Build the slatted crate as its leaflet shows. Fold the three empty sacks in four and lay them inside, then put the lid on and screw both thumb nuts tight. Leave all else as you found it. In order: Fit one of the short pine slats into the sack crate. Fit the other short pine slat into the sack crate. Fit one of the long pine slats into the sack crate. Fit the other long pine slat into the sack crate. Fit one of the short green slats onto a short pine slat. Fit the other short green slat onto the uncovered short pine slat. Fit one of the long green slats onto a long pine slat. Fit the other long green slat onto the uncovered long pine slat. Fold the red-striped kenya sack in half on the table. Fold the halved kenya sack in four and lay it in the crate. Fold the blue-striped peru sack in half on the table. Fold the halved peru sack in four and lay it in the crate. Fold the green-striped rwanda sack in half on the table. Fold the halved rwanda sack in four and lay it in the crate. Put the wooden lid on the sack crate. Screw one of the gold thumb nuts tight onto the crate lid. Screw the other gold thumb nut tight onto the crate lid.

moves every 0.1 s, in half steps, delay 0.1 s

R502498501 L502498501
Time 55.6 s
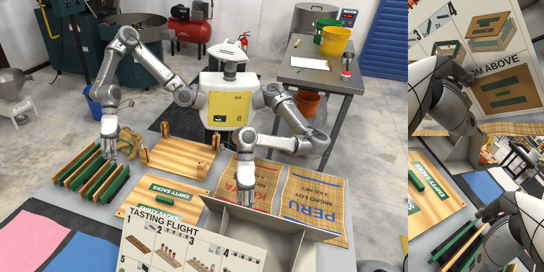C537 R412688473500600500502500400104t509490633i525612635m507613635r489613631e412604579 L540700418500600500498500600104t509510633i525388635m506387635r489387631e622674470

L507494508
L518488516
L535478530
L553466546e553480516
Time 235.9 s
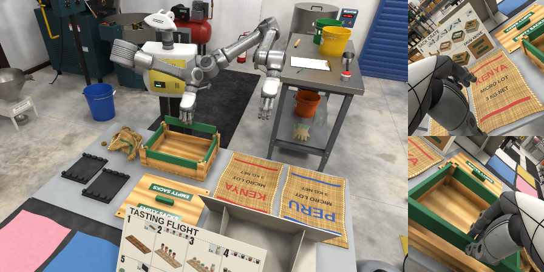C537 R488693535501600502467502406005t516538635i524559635m506560635r488560631e417605551 L575662517499600500528500596104t509510633i525388635m506387635r489387631e595602638

Rt498519493m500495498
R502502504t498519493r500498499
R502504504t498519493
R502506507t498519494
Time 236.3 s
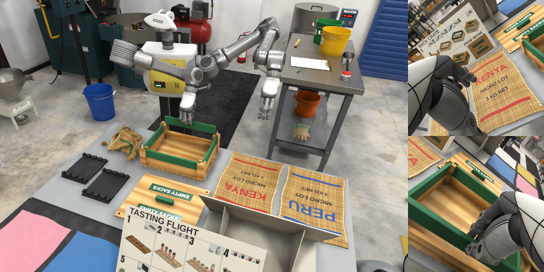C537 R488693535502600502467503406005t516538635i524559635m507560635r488560631e417605551 L575662517499600500527500596104t509510633i525388635m506387635r489387631e595602638

R502506507t498519494
R501506506t497519494
Rt497519493
Rt497519493i498486494
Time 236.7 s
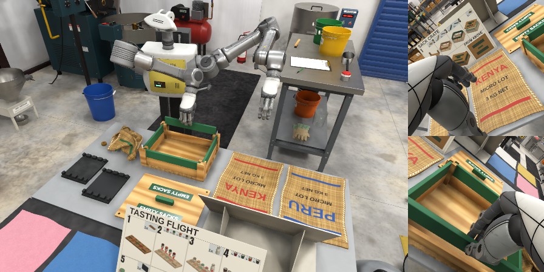C537 R488694535502600502467503406005t516538635i524559635m507560635r488560631e417606551 L575662517499600500528500596104t509510633i525388635m506387635r489387631e595602638

Rt497519493
Rt497519493
Rt497519493
R502502504t497519493
Rt497519493
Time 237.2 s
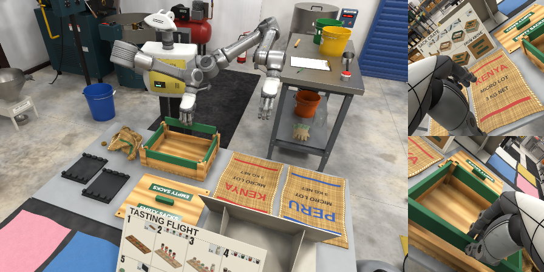C537 R488694535502600502467503406005t516538635i525559635m507560635r488560631e417606551 L575662517499600500528500596104t509510633i525388635m506387635r489387631e595602638

R501504506t497519493m500496498
R501508506503500500500t497519493
R502514504t497519493
R502518504t497519493
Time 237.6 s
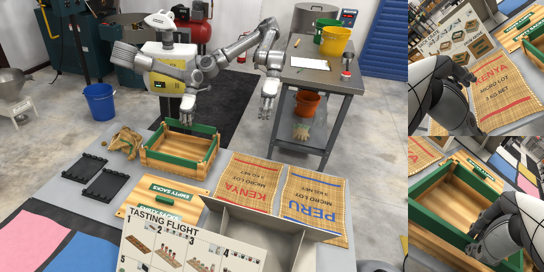C537 R489695535502600503467503406005t516538635i525559635m507560635r488560631e417607550 L575662517499600500528500596104t509510633i525388635m506387635r489387631e595602638

R502524504t497519493
R501530506501500498500t497519493
R501532506t497519493
R502530504t497519493e485536483
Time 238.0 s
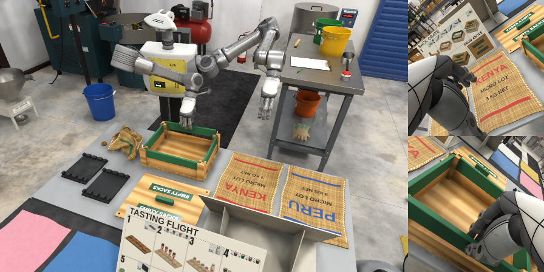C537 R488701535502600504467504406005t516538635i525558635m507559635r488560631e418610549 L575662517499600500528500596104t509510633i525388635m506387635r489387631e595602638

R502522504t497519493r500499500
R501514506t497519493
R501508506t497519493
R501504506t497519493
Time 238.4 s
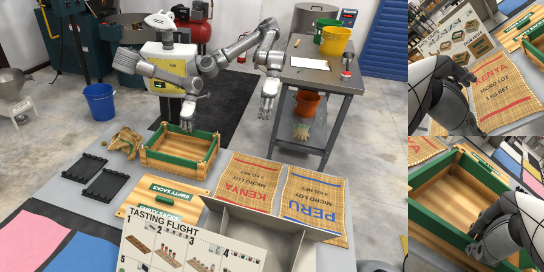C537 R489705535502600504467504406005t516538634i525558635m507559635r488560631e419613548 L575662517499600500527500596104t509510633i525388635m506387635r489387631e595603638

Rt497519493
Rt497519493 L501500506
Rt497519493
Rt497519494
Rt498510497i499493497m500498499
Rt500500499i500499500m500499500r500499500
Rt500499500i500501500m500501500r500501500
hold
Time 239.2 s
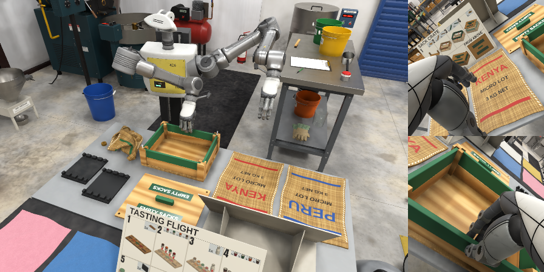C537 R489705535502600504467504406007t516536634i525559636m507560635r488559631e419613548 L574662517499600500528500596104t509510633i525388635m506387635r489387631e595603638

Ri500501500m500502500r500502500
Rt500500499i500501500m500502500r500502500
Rt499496500i500506500m500505500r500506500
Rt499493499i500511499m500508500r500509500
Rt499495500i500509500
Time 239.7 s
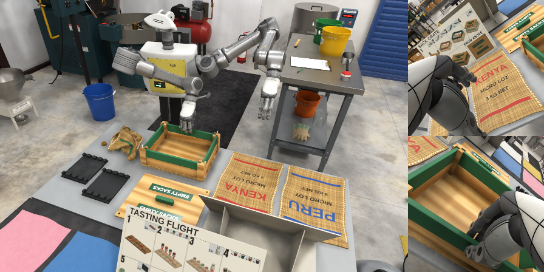C537 R489705535502600504467504406011t516535634i525562635m507563635r488563631e419613548 L575662517499600500528500596104t509510633i525388635m506387635r489387631e595603638

Rt500499500i500504500
hold
hold
Rt500501500
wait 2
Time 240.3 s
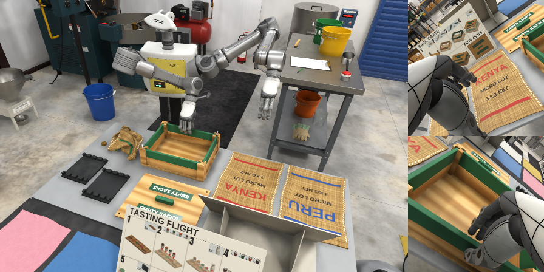C537 R489705535502600504467504406022t515531634i525570635m507569635r488570631e419613548 L575662517499600500528500596104t509510633i525388635m506387635r489387631e595603638

R501498506
R501492506
R501484506
R501478506
R496472505
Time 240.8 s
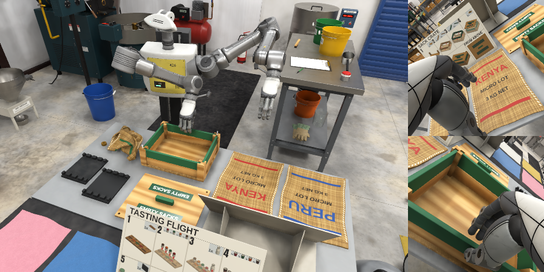C537 R489703535502600504467504406022t515531634i525570635m507569635r488570631e419612549 L575662517499600500528500596104t509510633i525388635m506387635r489387631e595603638

R491470505502500501500
R484468505
R478468506
R475468506
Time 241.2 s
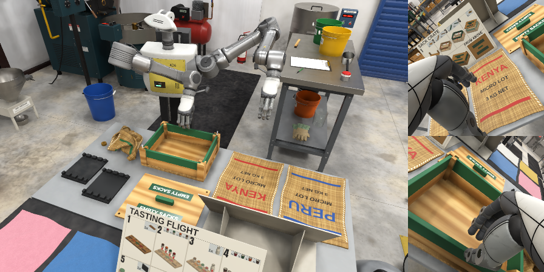C537 R486696535502600504467504406022t515531634i525570635m507569635r488570631e415608550 L575662517499600500528500596104t509510633i525388635m506387635r489387631e595603638

R476470504
R482480504
R489488504
R496494505
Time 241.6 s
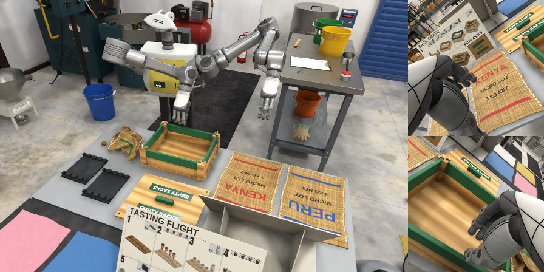C537 R481691535502600504467505406022t515531634i525570635m507569635r488570631e409604551 L574662517499600500527500596104t509510633i525388635m506387635r489387631e595603638

hold
hold
hold
R502492507e480514487 L501490506e531530420
R501478506e480500487 L501476506e531514420
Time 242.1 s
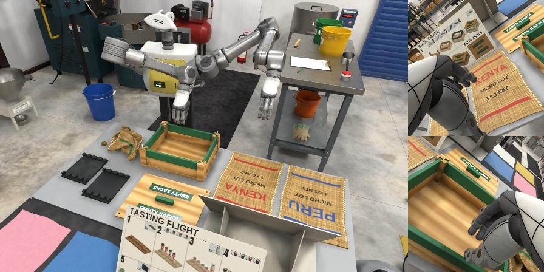C537 R481690535502600504467505406022t515531634i525570635m507569635r488570631e409603551 L574662517499600500528500596104t509510633i525388635m506387635r489387631e595603638

R501462506e478488486 L502460507e531500420
R502450507e477482484 L502450507e531496420
R502448507e477480487 L502446507e532496419
R504454505e477482484 L502454507e531496418
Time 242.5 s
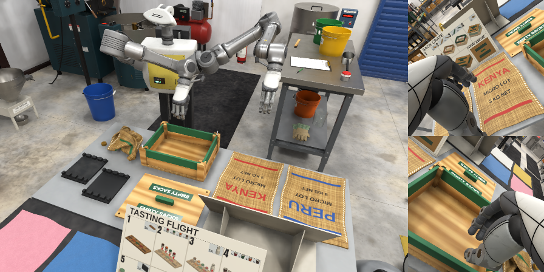C537 R481681535502600504467504406022t515531634i525570635m507569635r488570631e409595551 L574653517499600500527500596104t509510633i525388635m506387635r489387631e595596638

R504458505e478486483 L502458507e532496416
R504458505e478486483 L501458506e532494416
R502458507e478486483 L501456506e531494415
R502460507e478488483 L502460507e531496415
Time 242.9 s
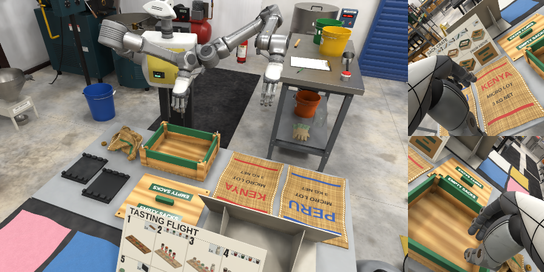C537 R481672535502600504467504406022t515531634i525570635m507569635r488570631e409586552 L574643517499600500527500596104t509510633i525388635m506387635r489387631e595587638

R502464507e478490483 L502464507e533498415
R502476507e480496480 L502474507e533500412
R502490507
hold
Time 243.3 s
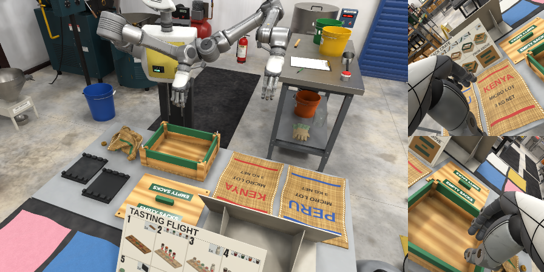C537 R481665535502600504467504406022t515531634i525570635m507569635r488570631e409578552 L575637517499600500527500596104t509510633i525388635m506387635r489387631e594578639

R502500504
hold
hold
hold
L501498506 B500503499
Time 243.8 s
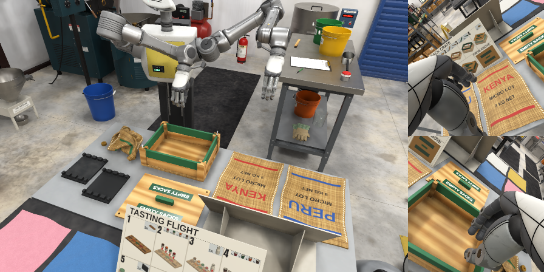C537 R480665535502600504467504406022t515531634i525570635m507569635r488570631e409577551 L575637517499600500527500596104t509510633i525388635m506387635r489387631e594578639

B500508498
B500513497
B500519497
B500524496
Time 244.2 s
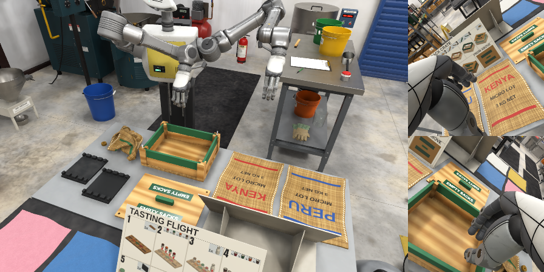C537 R482665535502600504467505406022t515531634i525570635m507569635r488570631e411577551 L576637516499600500528500596104t509510633i525388635m506387635r489387631e597578638

B500529494
B500534493
B501539493
L502498507 B501542492
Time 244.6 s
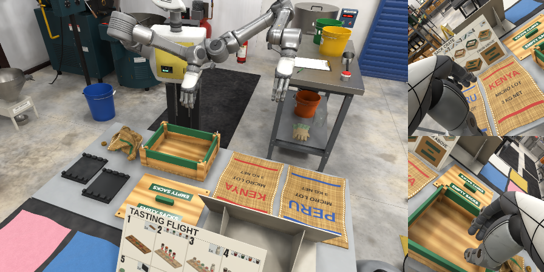C537 R493665533502600504465504406022t515531634i525570635m507569635r488570631e422577551 L586637513499600500529500596104t509510633i525388635m506387635r489387631e609577635

B501546491
R504502505 B501550490
B501554489
L502498507 B500557489
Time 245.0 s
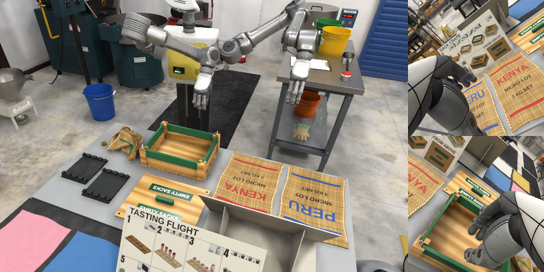C537 R508665529502600504463504407022t515531634i525570635m507569635r488570631e438577549 L602637507499600500532500595104t509510633i525388635m506387635r489387631e627577628

B500560489
B501562488
L466494481 B501563487
B501564487
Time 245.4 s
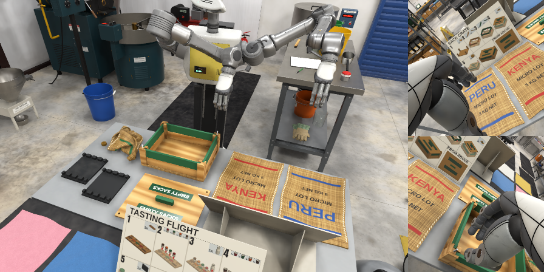C537 R533664527501600503460503409022t515531634i525570635m507569635r488570631e454578546 L625637502498600500536501593104t509510633i525388635m506387635r489387631e652579614

L479500491500500500500 B501564486
B502564487
B501565488
B500565488
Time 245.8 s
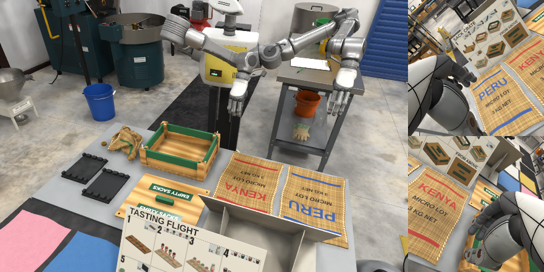C537 R549666517503600505456506411022t515531634i525570635m507569635r488570631e475578543 L640637487500600501540499592104t509510633i525388635m507387635r489387631e678580601

B499563488
B500561487
B500559488
B500556488
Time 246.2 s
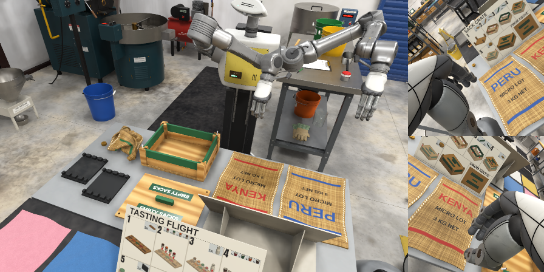C537 R575665513502600503453504412022t515531634i525570635m507569635r488570631e499578538 L665637481499600500543501590104t509510633i525388635m506387635r489387631e702579590

B501554489
B502552490
B502549491
B501544491
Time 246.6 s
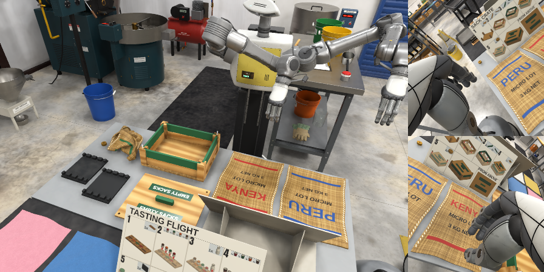C537 R591666505503600504450505414022t515531634i525569635m507569635r488570631e521581533 L680638469499600501546500589104t509510633i525388635m506387635r489387631e724583573

B500540491
B499535493
B499530494
B500525495
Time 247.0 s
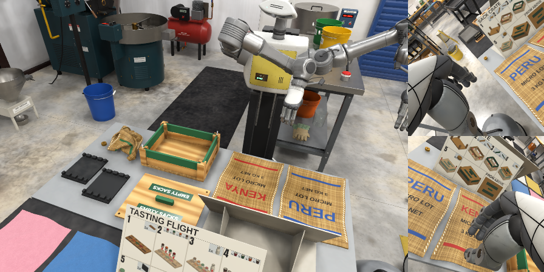C537 R605665500503600504448505415022t515531634i525569635m507569635r488570631e534580529 L692637463499600500548500588104t509510633i525388635m506387635r489387631e739582565

B501520496
B501515497
B500509498
B499504499
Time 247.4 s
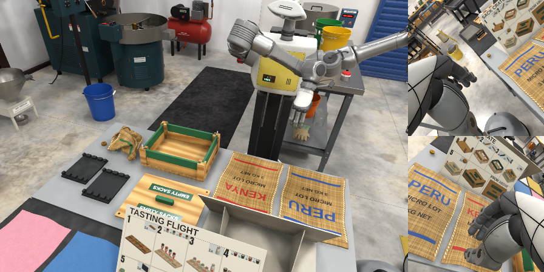C537 R612666496502600504447505416022t515531634i525569635m507569635r488570631e542580527 L699638458499600500549500587104t509510633i525388635m506387635r489387631e747582560

hold
hold
hold
hold
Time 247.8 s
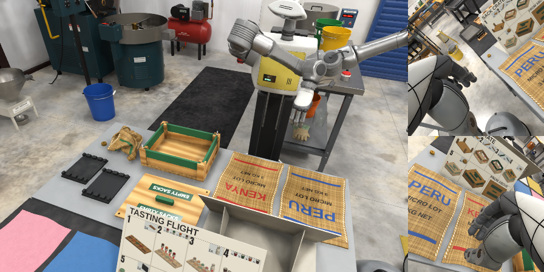C537 R613665497503600504446505416022t515531634i525569635m507569635r488570631e543580527 L700637458499600500549500587104t509510633i525388635m506387635r489387631e748582560

R493502499t499497500i500504500m499504500r500503500 L488504503t500497501i500503501m500503500r500503500
R484506501t499493500i500507500m499507500r500507500 L474510505t501494501i500506501m500507500r500507500
R468512498500498500500t498490500i500510500m500510500r501510500 L451522505500498500500t501491500i500509500m500510500r500509500
R458518493497496500500t498489500i500511500m500511500r501511500 L434534504t502490500i500510500m500510500r500510500
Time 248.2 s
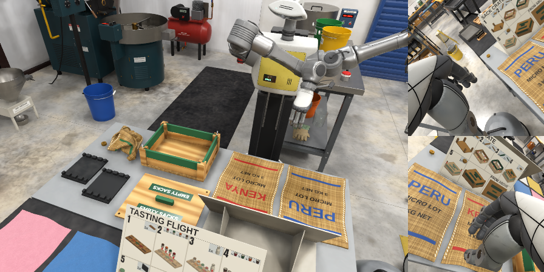C537 R612666496503600504446505416028t515529634i525573635m506573635r488573631e542581527 L698639458499600500549500587100t509507634i525391636m506391635r489390631e748583559

R447524490497496500500t498489499i500511500m500511500r500511500 L424542504498498499500t502491499i500509499m500510500r500510500
R441528487499496502500t498489499i500511500m500511500r500511500 L420544502497498500500t501496500i500504500m500505500r500505500
R439530488500496500500t498490500i500510500m500510500r500510500 L419544503499498502500t501495500i500504500m500505500r500505500
R440530489500496500500r500507500 L419544506500498500500t500495500m500501500r500504500
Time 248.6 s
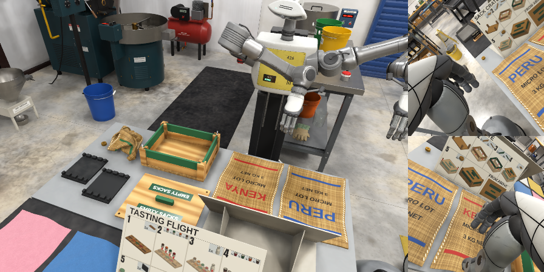C537 R601671494502600503449503414056t513515634i525587635m506587635r489587631e532584527 L683647458500600500547500588077t511496634i525403635m506403635r489402631e748587551

R439528488497496500500 L419542506500498500500t501482500i500509500m500504500
R439528488497496500500e451518510 L419542503499498502500t500499500i500501500m500502500
R439528488499496502500 L419544503499496502500i500500499
R439528488499496502500 L421544504i500498500
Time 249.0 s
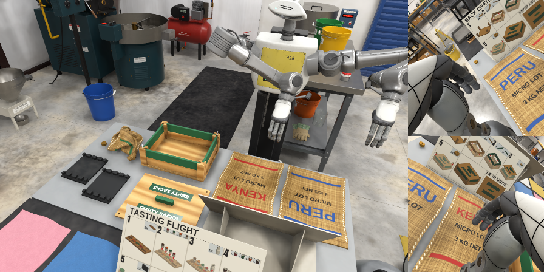C537 R589678490502600502452503413069t512508634i525593635m506593635r489594631e521589529 L666656458499600500546500589061t513484634i525409636m506406635r489406631e748599536

R439530488497496500500 L419544503498498499500
R439530488497496500500 L419544503498498499500
R439530488499496502500 L418544505e456576423
R439528488499496502500 L421544504499498502500
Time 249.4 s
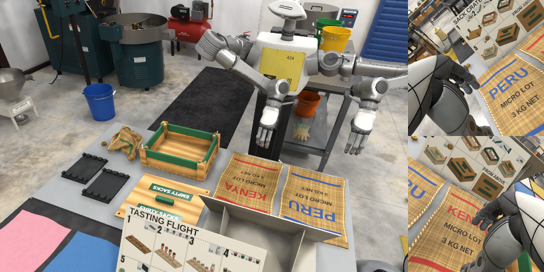C537 R576684487501600501454502411069t512508634i525593635m506593635r489594631e510594532 L649666458500600499544501590070t512492634i525407636m506406635r489406631e742617519

R440528489497496500500e457522520 L421542504
R440528486497496500500e458522521 L421544504500498500500
R439530488e457524523 L419544503500496500500
R439530488500496500500e459524524 L419544503
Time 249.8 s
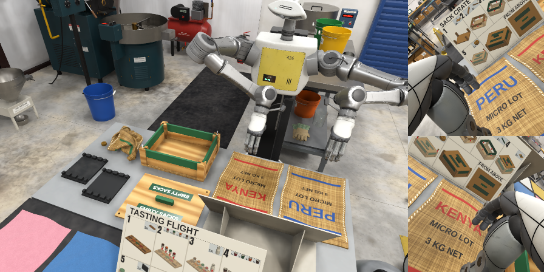C537 R565690485500600500457500410069t512508634i525593635m506593635r489594631e500599537 L634675458499600499543501590070t512492634i525407636m506406635r489406631e730632505

R439528488497496500500e462524523 L419544503498498499500
R439528488497496500500 L419542506498498499500
R440528489497496500500 L419542506
R441528487497496500500 L419544503499498502500
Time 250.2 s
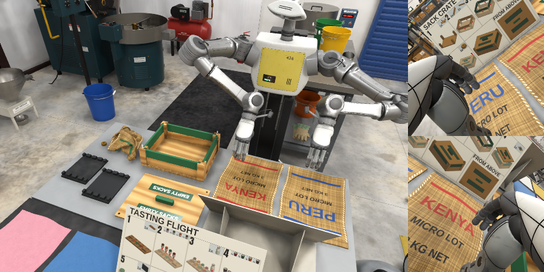C537 R550697481500600500460500408069t512508634i525593635m506593635r489594631e492603542 L615686458500600499540501592070t512492634i525407636m506406635r489406631e714645495

R444530487497496500500 L420544502
R453532489 L421544504499498502500
R465534490500498500500e487522507 L421544504497496500500
R475534490e496524499 L424542504
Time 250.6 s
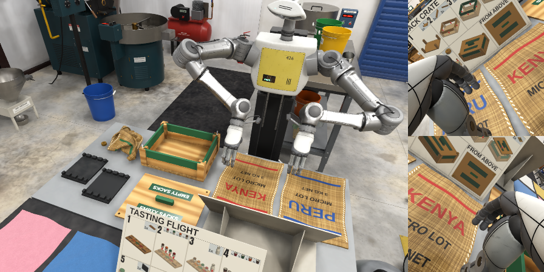C537 R539704478500600499462498407069t512508634i525593635m506593635r489594631e485609547 L598695459499600499539501592070t512492634i525407636m506406635r489406631e698656489

R486536492e503528492 L433544501500498500500
R493538492 L446546498
R496536492 L465548493499498502500e463524502
R496534492 L482548491
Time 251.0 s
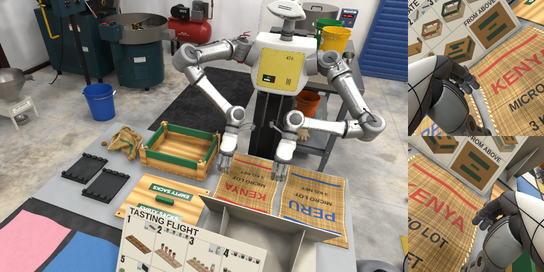C537 R535712476499600499463499407069t512508634i525593635m506593635r489594631e485614546 L584705459500600499537501593070t512492634i525407636m506406635r489406631e683663487

R496530495 L492548491
R498526499 L495548491
R500522500 L495542494
R502520501 L497534498
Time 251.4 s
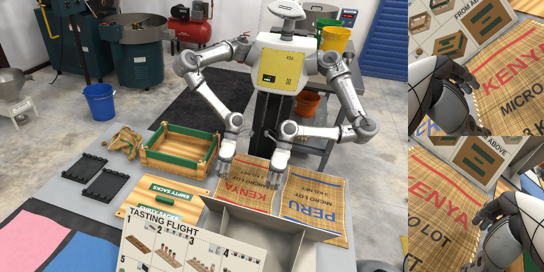C537 R534719474499600499463499407069t512508634i525593635m506593635r489594631e485620545 L581716456500600499537501593070t512492634i525407636m506406635r489406631e680668489

R500518503 L500528500
R500514503 L502524501
R502508501 L502516501
R502504501 L502508501
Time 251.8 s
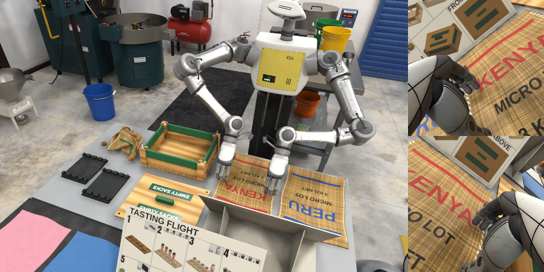C537 R534723474499600499463499407069t512508634i525593635m506593635r489594631e485623545 L580723456499600499537501593070t512492634i525407636m506406635r489406631e679672491

L500504503
R500500503 L500500503
hold
hold
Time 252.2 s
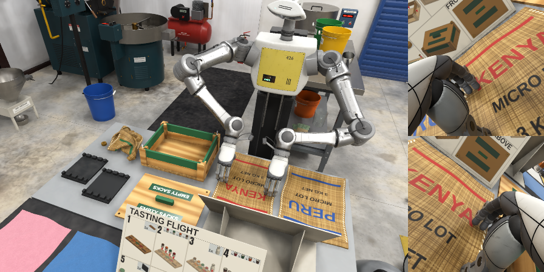C537 R534724474499600499463499407069t512508634i525593635m506593635r489594631e486624545 L580724456499600498537502593070t512492634i525407636m506406635r489406631e679673491

hold
hold
R500496500
R498496499 L502496504
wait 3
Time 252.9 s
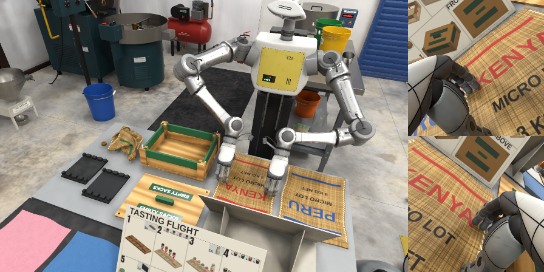C537 R534724474500600499463499407069t512508634i525593635m506593635r489594631e485624545 L580724456499600498537502593070t512492634i525407636m506406635r489406631e679673491

L502500501
R502502501e505500494 L502502501
R502504501e505502494 L502504501
R502506504e504506495 L500506503
R502506504 L499506502
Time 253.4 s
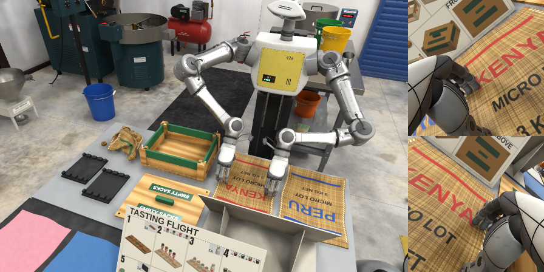C537 R534725473499600499463499407069t512508634i525593635m506593635r489594631e486624544 L581725456499600498537502593070t512492634i525407636m506406635r489406631e679673492

R500504503 L499504502
hold
Ri499500500 L502500501
L502500501
hold
Rt500501499i500498500m500499500r500498500 Lt500497500i500501500m500502500r500502500
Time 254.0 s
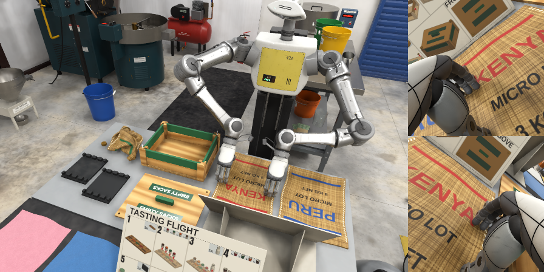C537 R534726474499600499463499407069t512508634i525593635m506593635r489594631e486625544 L580726456499600498537502593070t512492634i525407636m506406635r489406631e679674492

Rt501504500i500494500m500495500r500495500 Lt501494500i500504500m500505500r500505500
Rt501505500 Lr500505500
Rt501506500i500495500m500495500r500495500 Lt501495500i500504500m500505500r500505500
Ri500495500m500495500r500495500 Lt501495500i500504500m500505500r500505500
Rt501504500i500495500m500495500r500495500 Li500505500m500505500r500505500
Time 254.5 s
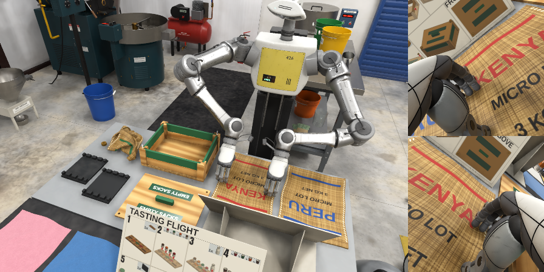C537 R534726474499600499463499407062t512511634i525589635m506589635r489590631e486625544 L580726456499600498537502593062t512488634i525410636m506410635r489411631e679674492

Rt501505500i500495500m500496500r500495500 Lt501496500i500505500m500505500r500505500
Ri500495500m500496500r500495500 Lt501496500i500505500m500505500r500505500
Rt501504500i500495500m500496500r500495500 Lt501496500i500505500m500505500r500505500
Rt501504500i500495500m500496500r500495500 Lt501496500i500505500m500505500r500505500
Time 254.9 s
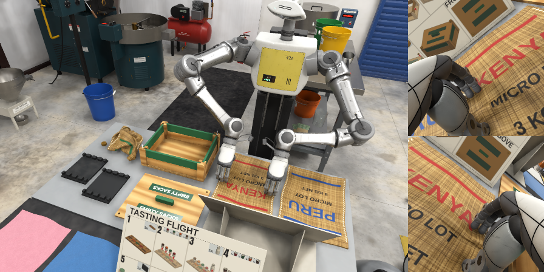C537 R534726474499600499463499407051t513516634i525583635m506584635r489583631e486625544 L580726456499600498537502593052t513484634i525415636m506416635r489417631e679674492

Rt501504500i500495500m500496500r500495500 Lt501496500i500506500m500505500r500505500
Rt501504500i500495500m500496500r500495500 Li500506500m500505500r500505500
Rt501504500i500495500m500496500r500495500 Lt501496500i500506500m500505500r500505500
Rt501504500i500495500m500496500r500495500 Li500506500m500505500r500505500
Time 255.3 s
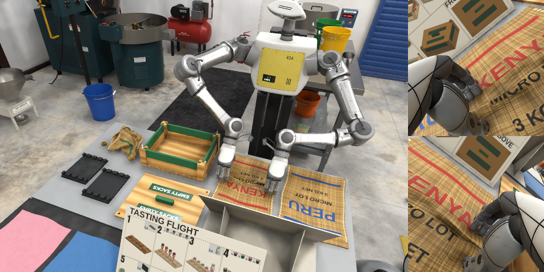C537 R534726474499600499463499407042t513519634i525577635m506578635r489576631e486625544 L580726456499600498537502593042t514480634i525422636m506422635r489424631e679674492

Rt501504501i500495500m500496501r500495500 Lt501496500i500506500m500505500r500505500
Rt501504501i500495500m500496501r500495500 Lt501496500i500506499m500505500r500505500
Rt501505500i500495500m500496500r500495500 Lt501496500i500506499m500505500r500505500
Rt501506500i500495500m500495500r500495500 Lt501496500i500506500m500505500r500505500
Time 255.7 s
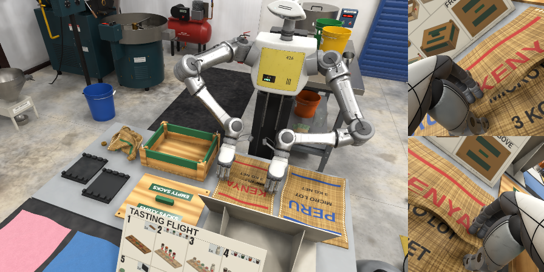C537 R534725474499600499463499407034t514523634i525572636m506573635r489570631e486625544 L580725456499600498537502593032t514476634i525429636m506428635r489430631e679674492

Rt501507500i500494500m500495500r500495500 Lt501496500m500505500r500505500
Rt501506500i500494500m500495500r500495500 Lt501496500i500504500m500505500r500505500
Rt501506500i500494500m500495500r500495500 Lt501496500i500506500m500505500r500505500
Rt501506500i500494500m500495500r500495500 Lt501496500m500505500r500505500
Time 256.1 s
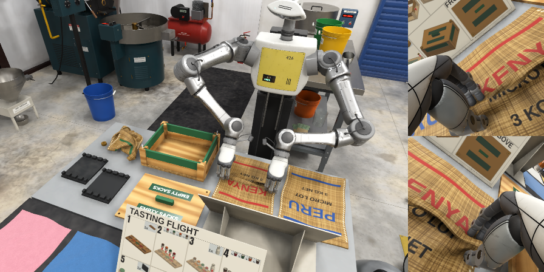C537 R534725474499600499463499407021t515529635i525565636m506567635r489564631e486624544 L580725456499600498537502593022t515472634i525435636m506434635r489437631e679674492

Rt501506500i500493500m500495500r500495500 Lt501495500i500505500m500505500r500505500
Rt501507499i500493499m500495500r500494500 Li500506500m500505500r500505500
Rt501508499i499492499m500495500r500494500 Lt501496501i500506500m500505500r500505500
Rt501504499m500495500r500494500 Lt501495500i500506499m500505500r500505500
